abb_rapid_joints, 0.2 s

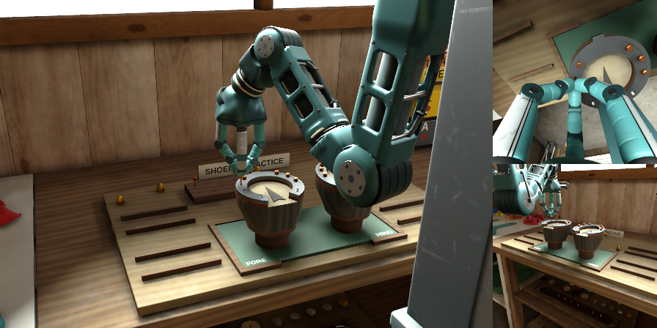R joints -14 2 130 16 -94 161, 394 108 1049, 0 0 -100, -78 -63 0, 0, tips 0 -9 152, 7 4 152, -7 4 152. Torso joints 836. Base. Camera -417 442 1417, 85 -36 -38, -39 -92 0
MoveAbsJ [-13.8,2.1,129.8,15.8,-94.3,161.3], vmax, fine, tool0;
g_MoveTo 0.1;
Set_thumb [0.0,-8.9,151.6];
Set_index [6.5,3.8,152.1];
Set_middle [-7.4,4.3,151.5];
Set_torso [836.1];
Set_base [0.0,0.0,0.0];

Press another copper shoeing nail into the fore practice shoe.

MoveAbsJ [-13.8,1.4,128.8,15.8,-92.7,160.9], vmax, fine, tool0;
g_MoveTo 0.0;
Set_thumb [0.0,-5.8,152.5];
Set_index [3.9,2.2,152.9];
Set_middle [-4.8,2.7,152.4];
Set_base [0.2,0.0,0.0];
